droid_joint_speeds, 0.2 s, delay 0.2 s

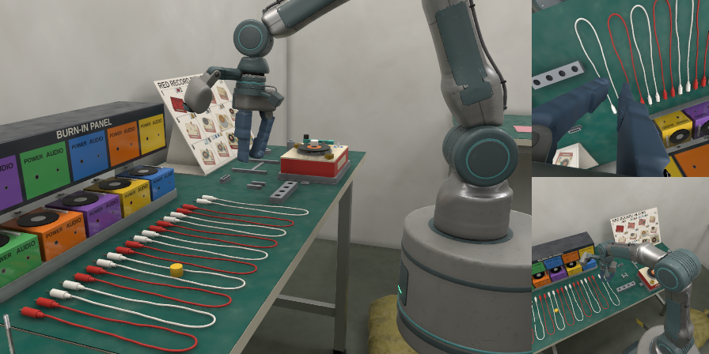R joints -8 13 107 7 55 44, 518 97 131, 7 11 -99, 63 77 13, 18. Torso joints 18. Base. Camera 205 1052 382, 26 -92 -29, -96 -27 -1

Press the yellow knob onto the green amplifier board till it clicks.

[-0.45, 0.24, -0.35, -0.13, 0.07, 0.85, 0.80, 0.000, 0.000, 0.000, 0.00]
